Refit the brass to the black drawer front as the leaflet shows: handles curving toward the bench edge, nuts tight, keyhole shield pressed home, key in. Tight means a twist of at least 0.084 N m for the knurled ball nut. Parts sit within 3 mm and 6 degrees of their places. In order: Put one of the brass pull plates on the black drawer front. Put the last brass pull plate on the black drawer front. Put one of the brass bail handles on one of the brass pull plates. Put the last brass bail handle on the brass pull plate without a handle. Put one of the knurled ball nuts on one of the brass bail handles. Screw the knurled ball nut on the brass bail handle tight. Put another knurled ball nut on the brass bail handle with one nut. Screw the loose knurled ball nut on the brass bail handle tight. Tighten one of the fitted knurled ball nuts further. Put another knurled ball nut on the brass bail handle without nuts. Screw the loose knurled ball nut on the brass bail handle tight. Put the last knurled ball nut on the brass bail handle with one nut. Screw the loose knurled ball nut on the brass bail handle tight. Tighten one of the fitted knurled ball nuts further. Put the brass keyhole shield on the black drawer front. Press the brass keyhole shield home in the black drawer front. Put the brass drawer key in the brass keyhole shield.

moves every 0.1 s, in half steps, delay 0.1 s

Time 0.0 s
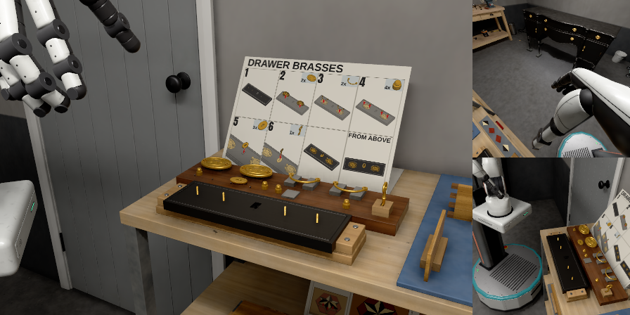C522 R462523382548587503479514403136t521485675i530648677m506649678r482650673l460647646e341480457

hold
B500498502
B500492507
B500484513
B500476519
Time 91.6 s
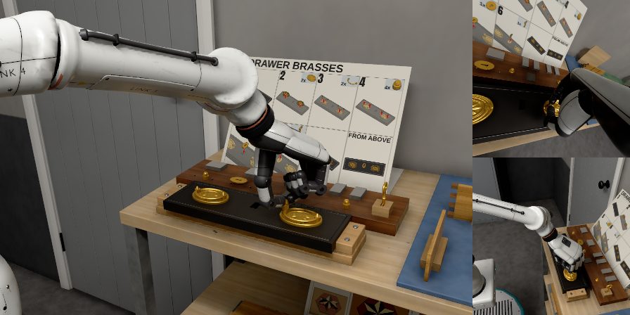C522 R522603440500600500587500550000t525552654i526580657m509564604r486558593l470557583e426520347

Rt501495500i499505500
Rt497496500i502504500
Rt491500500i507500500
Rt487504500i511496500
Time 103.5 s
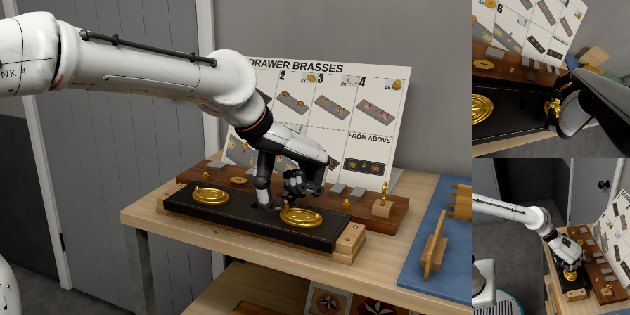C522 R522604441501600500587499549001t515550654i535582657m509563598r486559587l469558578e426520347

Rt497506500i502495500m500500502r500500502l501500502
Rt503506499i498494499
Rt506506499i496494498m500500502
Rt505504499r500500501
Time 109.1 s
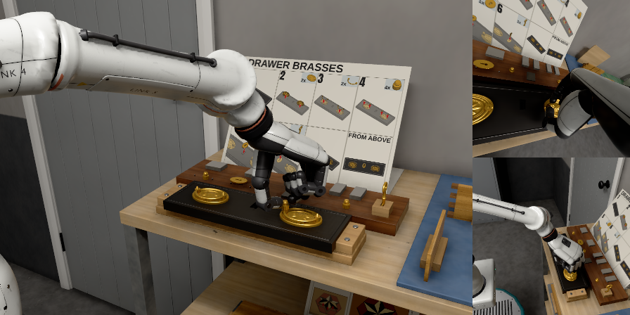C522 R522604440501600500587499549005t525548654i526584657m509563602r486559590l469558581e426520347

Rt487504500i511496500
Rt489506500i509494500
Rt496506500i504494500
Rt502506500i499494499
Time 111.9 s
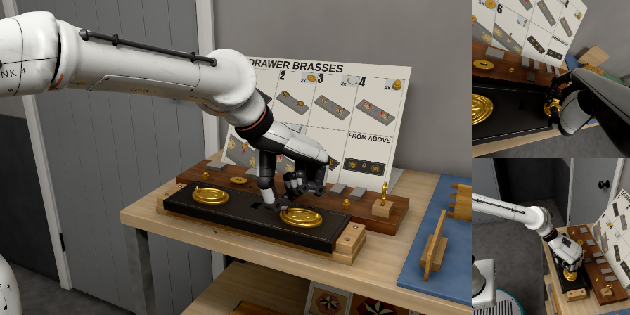C522 R522604441501600500587499549000t514555655i536576657m509563602r486559590l469558581e426520347

Rt506503498i496497497
Rt507503498
Rt507503498i496496497
Ri497496497
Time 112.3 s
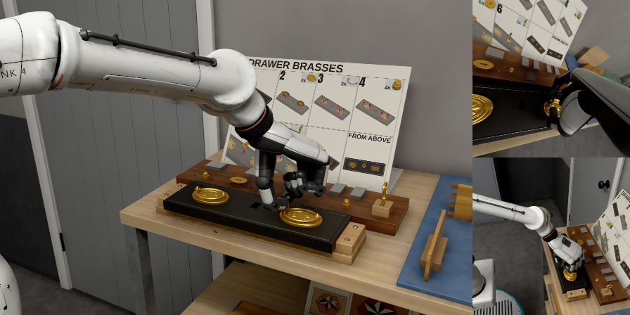C522 R522604440501600500587499549000t518553655i532579658m509563602r486559590l469558581e426520347

Rt506504498i497496498
hold
Rt501498499i500501499
Rt499495499i501504499
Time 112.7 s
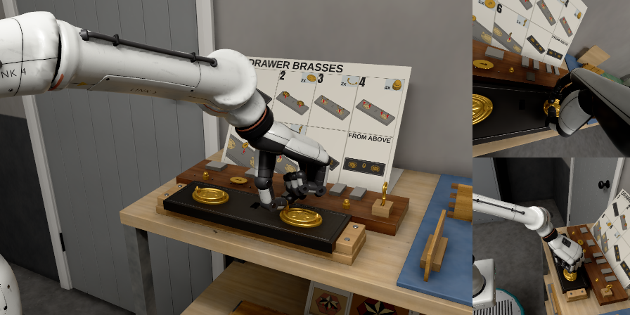C522 R522604440501600500587499549000t521552655i529579657m509563602r486559590l469558581e426520347

Ri502504500
Rt496498500i503502500
Rt494502500i506498500
Rt493504500i507496500
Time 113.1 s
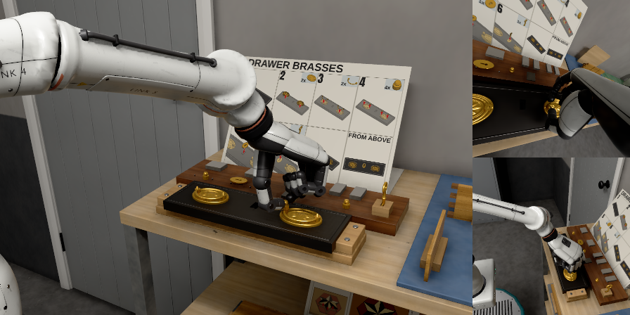C522 R522604440501600500587499549003t516549654i534582657m509563602r486559590l469558581e426520347

Rt495505500i505495500
Rt499505500i501496499
Rt503506500i497495499
Rt505506499i495494498
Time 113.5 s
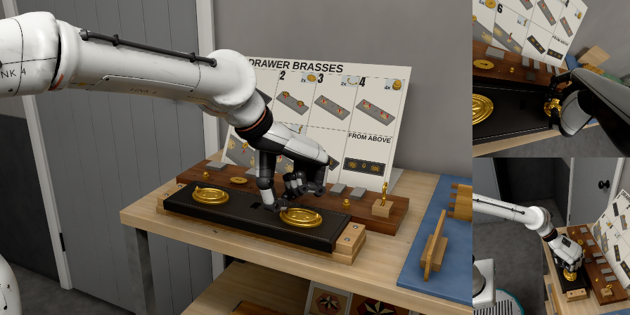C522 R522604440501600500587499549000t513555654i537576656m509563602r486559590l469558581e426520347

Rt505504499
hold
hold
hold
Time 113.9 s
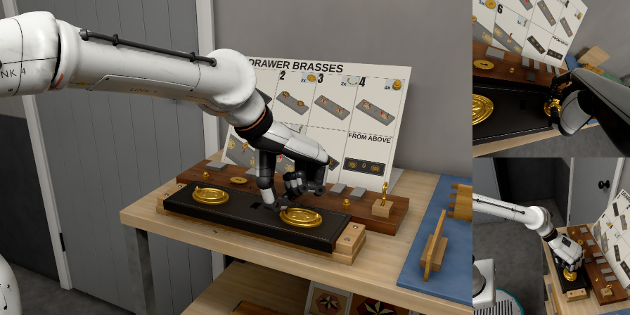C522 R522604441501600500587499549000t514556655i536577657m509563602r486559590l469558581e426520347

hold
hold
Rt505503499i497496498
hold
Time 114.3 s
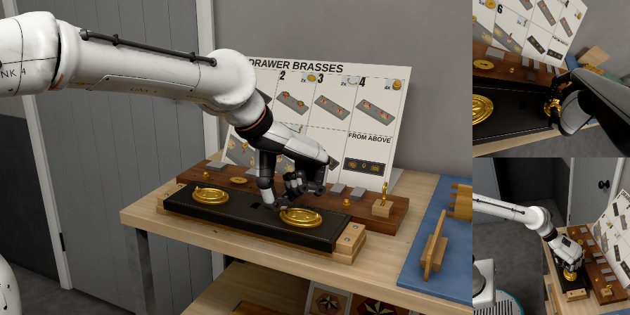C522 R522604441501600500587499549000t514555655i535577657m509563602r486559590l469558581e426520347

hold
Rt503505498
Rt501502498i501498498
Rt498498499i503501499
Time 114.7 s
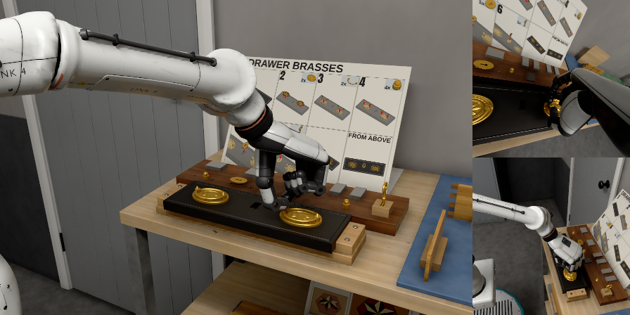C522 R522604441501600500587499549000t515555655i535577657m509563602r486559590l469558581e426520347

Rt497497499i503502499
Rt500495500i500504500
Rt505495500i495505500
Rt509495500i491505500
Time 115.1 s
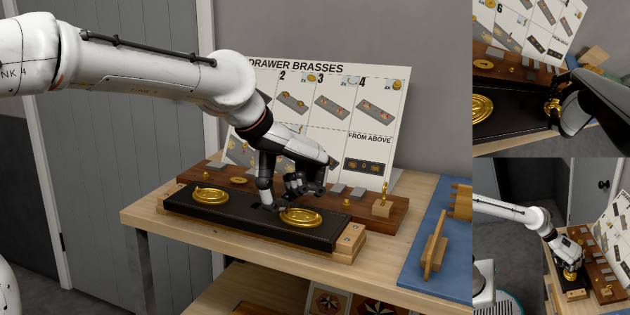C522 R522604440501600500587499549001t515550654i535581657m509563602r486559590l469558581e426520347

Rt509497500i492503500
Rt499501500i501500500
Rt502500500i498502500m500499503r500499502l500499501
Ri497502500m499498504l501498504
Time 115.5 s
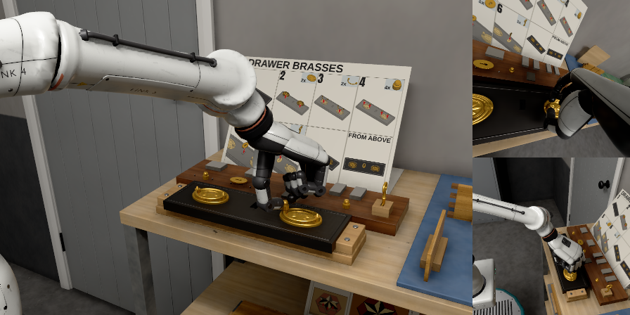C522 R522604440501600500587499549004t521548654i530584657m509563603r486559591l469557581e426520347

Rr500499502l501498503
Rt501499500i497501500r500499502
Ri499501500
Ri499501500
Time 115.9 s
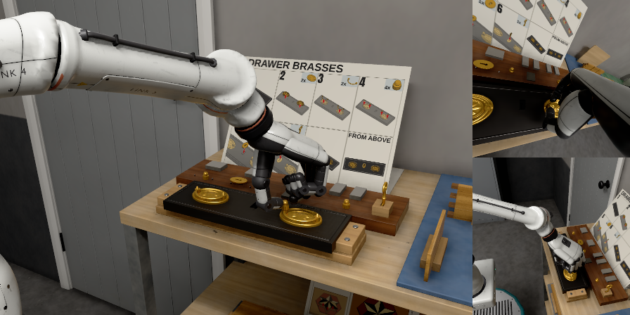C522 R522604440501600500587499549006t524547654i525587657m508561606r486557594l470555585e426520347

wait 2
R503482500t501498500i500501500
R507468502500496500500
R515472505500484500500t500499500
R522490507501472501500
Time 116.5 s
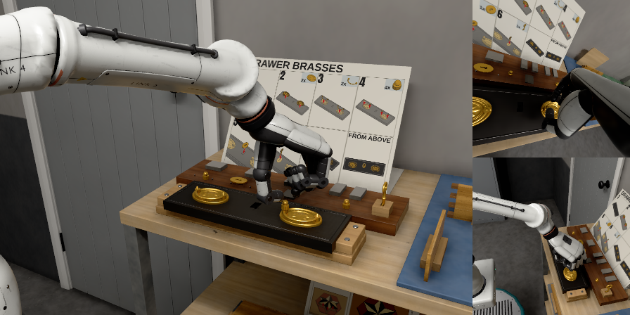C522 R524599441501600500584499554008t525545654i525588657m508561606r486557594l470555585e426520348

R531496510501466501500
R535498511501464499500
R535500511501464499500
R536500510503464500500
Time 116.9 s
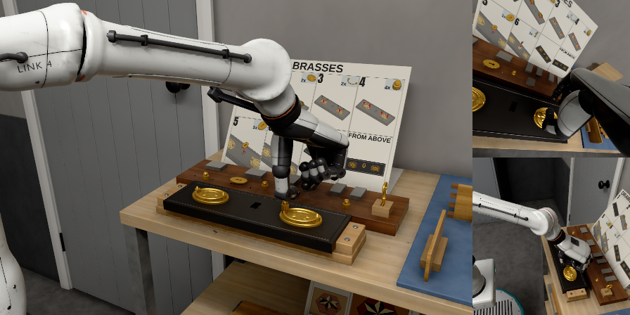C522 R531599444501600499567500574008t524545654i525588657m508561606r486557594l470555585e432520353

R538498511501464501500
R538498511501464501500
R535500511503464500500
R535500511503466500500
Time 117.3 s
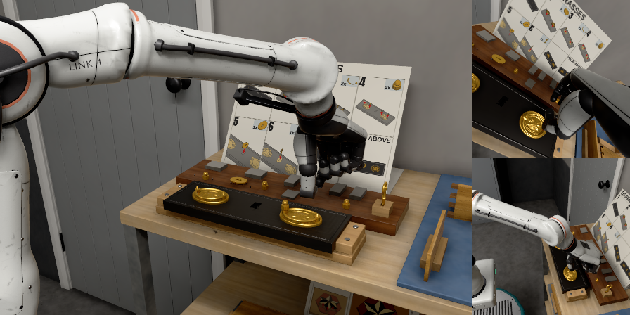C522 R539599447501600500544500590008t524545654i525588657m508561606r486557594l470555585e443521359

R535500511503466500500
R535500511501464501500
R535500511501464501500
R535500511501464501500
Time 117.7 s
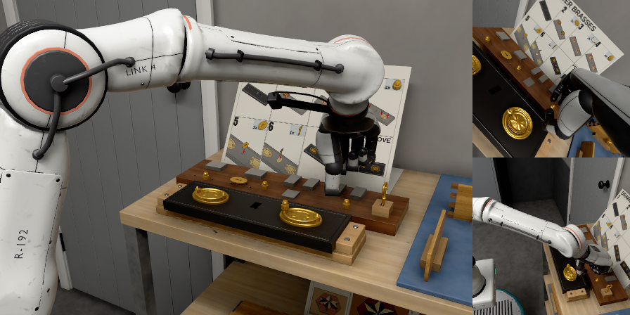C522 R547599449501600500517500598008t524545654i525588657m508561606r486557594l470555585e457525366

R535500511501464501500
R535500511501466501500
R531504510500468500500
R524510508500472500500
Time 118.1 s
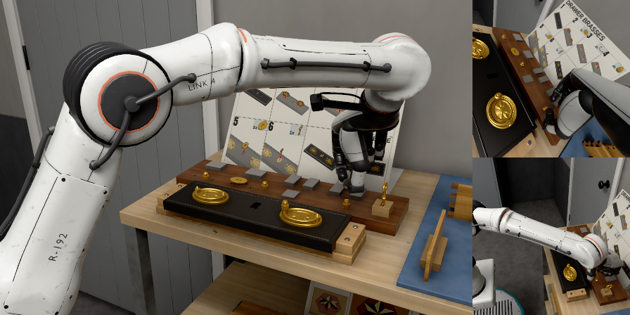C522 R554599452500600500490500600008t524545654i525588657m508561606r486557594l470555585e471533372

R514522503500484500500
R506530500
R500520500
R499506501500500500500
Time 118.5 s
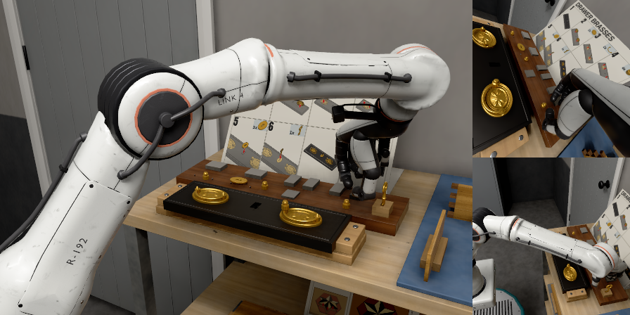C522 R557605453500600500483500599008t524545654i525588657m508561606r486557594l470555585e476537374

R499498499
hold
hold
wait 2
R490512507
